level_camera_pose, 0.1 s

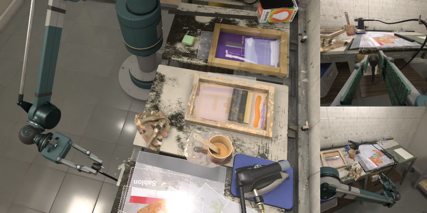R -337 999 276, 89 22 -39, -39 -2 -92, 34. Camera 1841, -6 88 48, 100 6 0
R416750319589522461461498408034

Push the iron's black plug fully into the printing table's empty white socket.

R414761320594513467467499406024
